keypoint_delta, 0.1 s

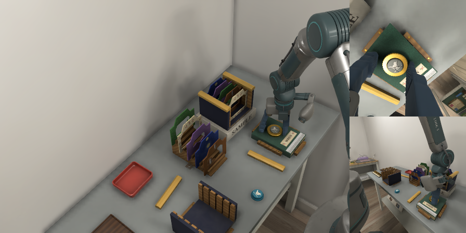R 319 1119 983, 9 100 -2, 97 -10 -21, 67. Base. Camera 1159, -5 72 69, 100 8 0

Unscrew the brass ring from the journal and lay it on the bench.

R496500491517501530472501446 B500500500
